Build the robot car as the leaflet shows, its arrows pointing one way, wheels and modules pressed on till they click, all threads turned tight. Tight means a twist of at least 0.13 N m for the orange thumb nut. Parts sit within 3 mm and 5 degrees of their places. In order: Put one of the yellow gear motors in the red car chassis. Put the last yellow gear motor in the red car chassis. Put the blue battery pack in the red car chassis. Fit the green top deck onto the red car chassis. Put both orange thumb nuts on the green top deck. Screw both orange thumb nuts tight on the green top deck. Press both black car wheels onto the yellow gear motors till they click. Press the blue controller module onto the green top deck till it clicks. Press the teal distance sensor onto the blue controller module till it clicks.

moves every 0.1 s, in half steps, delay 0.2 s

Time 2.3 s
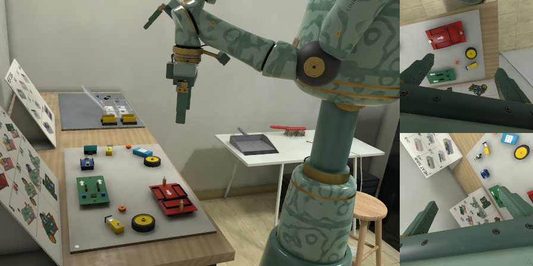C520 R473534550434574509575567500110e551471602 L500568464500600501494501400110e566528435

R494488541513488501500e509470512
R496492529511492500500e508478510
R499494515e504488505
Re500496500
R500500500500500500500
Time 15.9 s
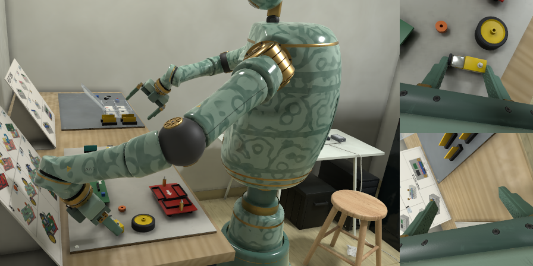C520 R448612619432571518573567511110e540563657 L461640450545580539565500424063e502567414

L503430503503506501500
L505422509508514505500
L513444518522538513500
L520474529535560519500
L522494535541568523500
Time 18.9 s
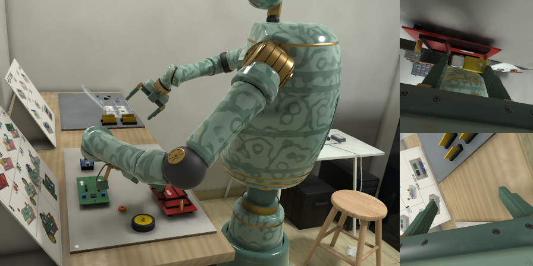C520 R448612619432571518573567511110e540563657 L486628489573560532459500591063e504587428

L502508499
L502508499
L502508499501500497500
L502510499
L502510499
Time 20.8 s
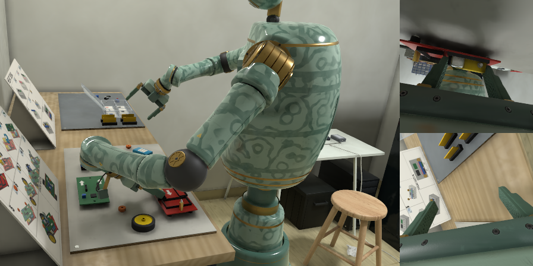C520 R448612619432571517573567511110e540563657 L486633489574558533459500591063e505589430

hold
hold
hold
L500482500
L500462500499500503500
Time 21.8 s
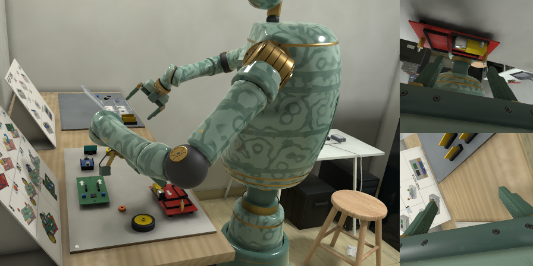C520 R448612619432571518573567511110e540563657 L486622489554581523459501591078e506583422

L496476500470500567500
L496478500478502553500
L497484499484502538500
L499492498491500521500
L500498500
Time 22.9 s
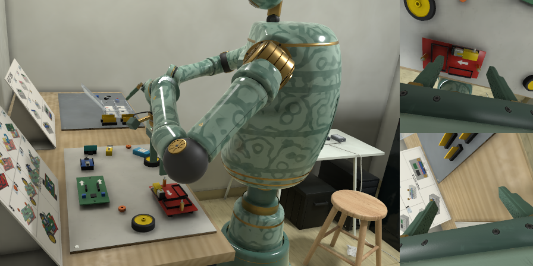C520 R448612619432571517573567511110e540562657 L485616488500600500459500591078e504580420

B498490539
B497488548
B497486558
B497484565
B496482571
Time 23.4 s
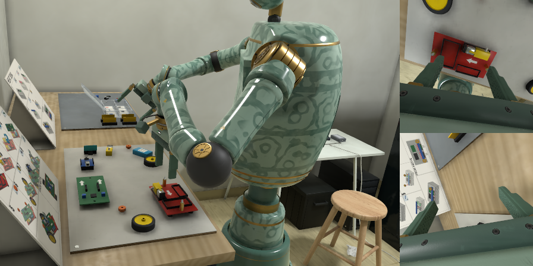C520 R440612609430571510571567519110e527562657 L492616483501600500449500586078e518580418

B496481575
B496481578
B496480580
B496480579
B496481575
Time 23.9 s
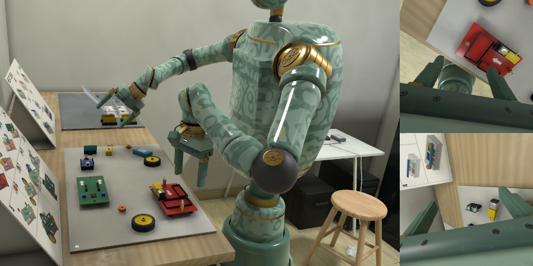C520 R426612580430571491564567538110e497562650 L509616473500600500428500569078e552580417

B497483571
B497484564
B497486556
B497488548
B498491539
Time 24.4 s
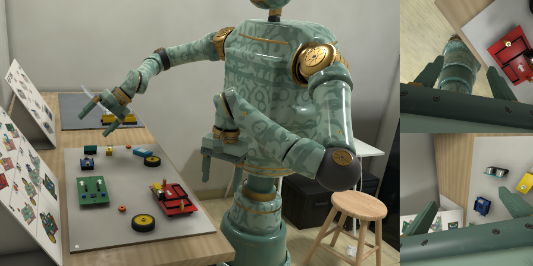C520 R419612548436571472551567554110e469562635 L529616468500600500412500547078e586580426

B498493528
B499496515
hold
hold
hold
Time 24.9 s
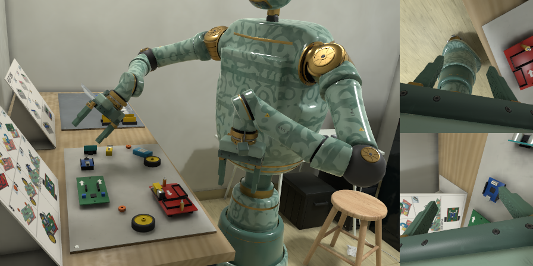C520 R420612533440571464544567560110e457562625 L539616467500600500406500535078e601580433

hold
hold
R509504514508494505472
R518510530518488513500
R529518549529482519500
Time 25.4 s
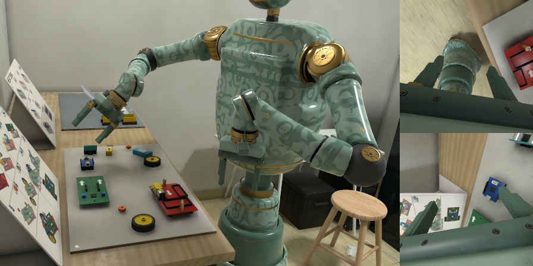C520 R420613534439571465542566562108e458562626 L539616467500600500406500535078e601580433

R539524564539476524500
R547528574547472527500
R549528580552470530500
R549530580554470529500
R549530580555470526500
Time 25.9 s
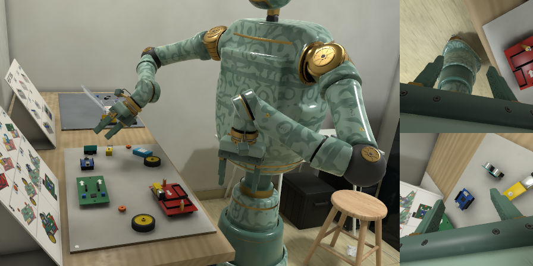C520 R430619549431568474515548586082e461562633 L539616467500600501406500535078e601580433

R545532575552474523500
R539536564546480519500
R525538542530488512500
R512534519515494505500
R504520509
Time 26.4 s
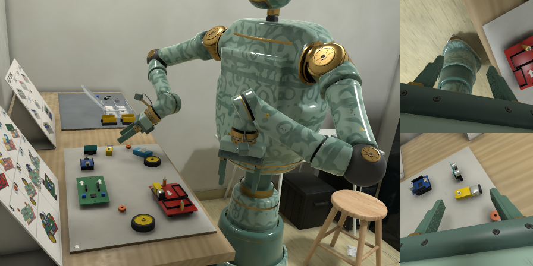C520 R442628568421561487487504599082e466564639 L539616467500600500406500535078e601580433

R501506502
hold
hold
R489508489500498500500e491498488
R476516481
R468524482500498500500
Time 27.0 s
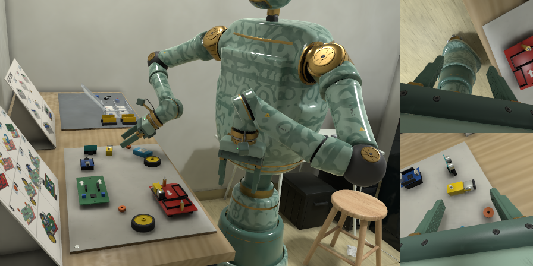C520 R442632570421560488485500599082e467566639 L539616467500600500406500535078e601580433

R465526488
R469524492
R475518497
R487510499
hold
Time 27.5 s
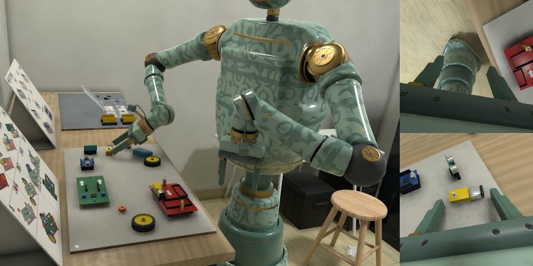C520 R434638566421560487484500599082e464568634 L539616467500600500406500535078e601580433

R500500500
R500500500500500500460
R500500500500500500460
R500498500500500500460
R500498500500500500490
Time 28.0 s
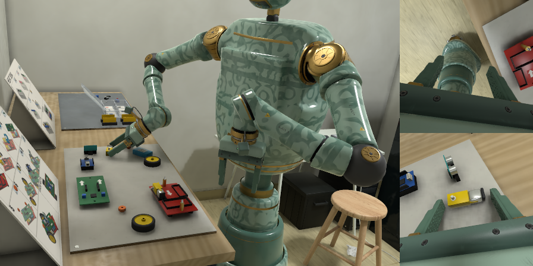C520 R432639566421560487484500599070e464568634 L539616467500600500406500535078e601580433

R500498500500500500490
R502500499500500500490
hold
hold
R501498502
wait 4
Re491490493
Re485484489
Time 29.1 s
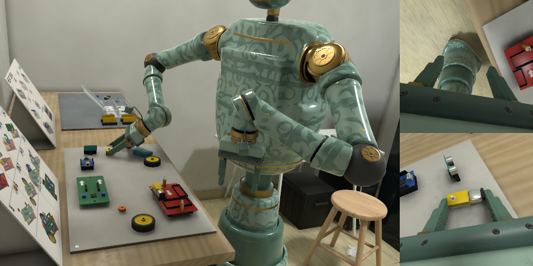C520 R432639566421560487484500599063e464568634 L539616467500600500406500535078e601580433

R500492500
R500472500
R502448499497500499500
R508426493493504498500
R520424480483514494500
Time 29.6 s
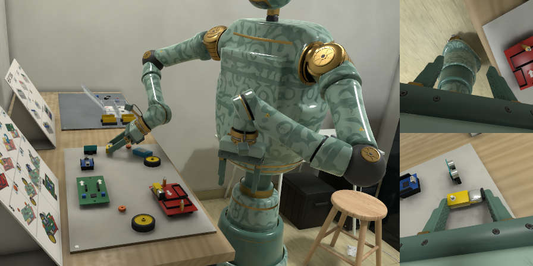C520 R432635565421560487484500599063e462565633 L539616467500600500406500535078e601580433

R542452454459532488500
R562478432440546484500
R569490422435552480500
R572492419434554478500
R573494421434556478500e517582427
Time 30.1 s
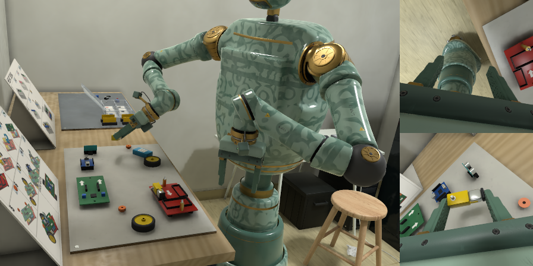C520 R445622552425565485517540590063e462570628 L539616467500600500406500535078e601580433

R572494424434556478500
R571492422436556477500
R573492421435558475500
R573492423438560477500
R573492421440562476500
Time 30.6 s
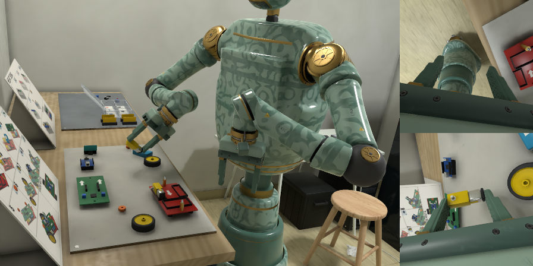C520 R464620531432571481564570531063e473594608 L539616467500600500406500535078e600580433

R571492422440560476500
R573492423441560473500e602544420
R573492423443562473500e599528422
R573492423443564473500e599516422
R573492423444566472500e590504427
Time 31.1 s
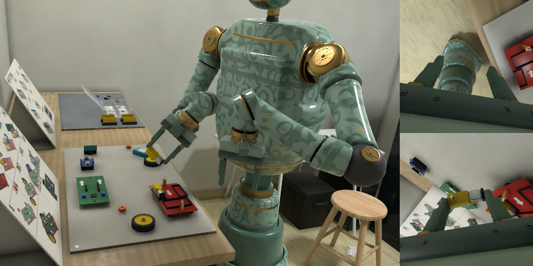C520 R482619513438576479576551460063e497610589 L539616467500600500406500535078e600580433

R570502426447562473500e558494437
R558524437457552476500e519490459
R541544457468538482500e495494481
R520548480484518491500e485498501
R507540495494504496500
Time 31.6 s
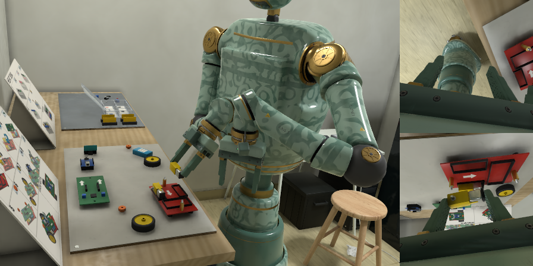C520 R499621494444580477545505411063e517611571 L539616467500600500406500535078e600580433

R501522502
hold
R500500500
hold
R500502500
R501504502
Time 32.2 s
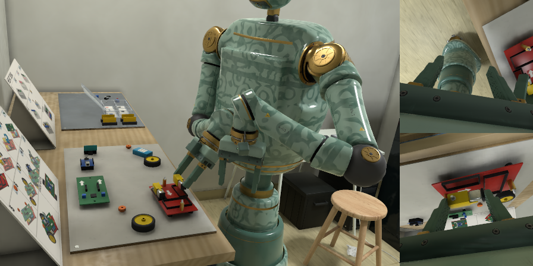C520 R501628492446580475541500409063e514611572 L539616467500600500406500535078e601580433

R501508504
R500510506
R500510506
R501510504502500499500
R501510502
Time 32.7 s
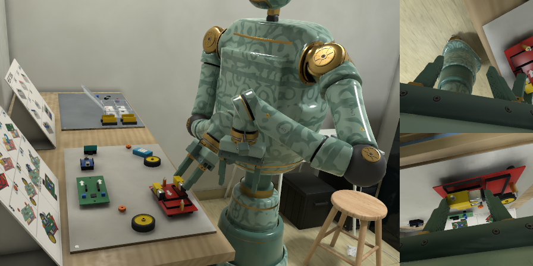C520 R501630493446580475541500409063e514611573 L539616467500600500406500535078e601580433

R501510502
R501510502
R501510502
R501508502
R500506500
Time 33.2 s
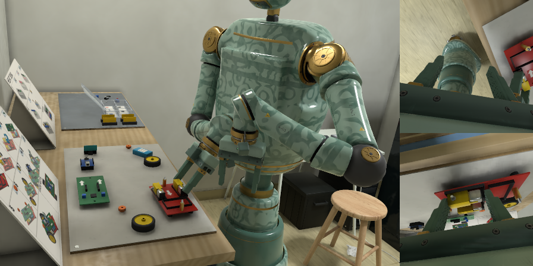C520 R501633494446580476541500409063e513611574 L539616467500600500406500535078e601580433

R500502500
hold
hold
R500500500
R500498500500500500515
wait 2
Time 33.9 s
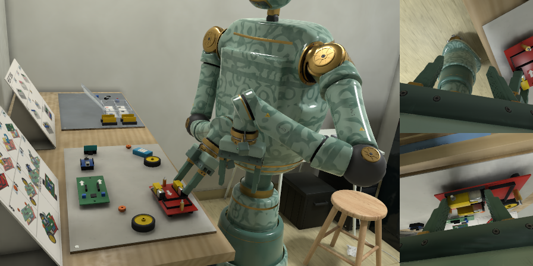C520 R501634494446580476541500409064e513611574 L539616467500600500406500535078e601580433

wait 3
R499480503
R499462503e507498491
R501470502e482492486
Re451486484
R498498501502500499500e438480483
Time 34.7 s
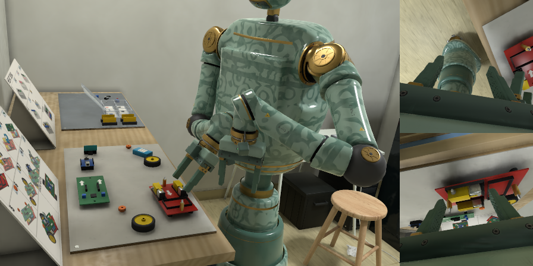C520 R501629494446580476541500409078e512610573 L539616467500600500406500535078e601580433

R499500503e436474484
R499500503e435468482
Re436464479
Re437458475
R493498511504500499508e440458482
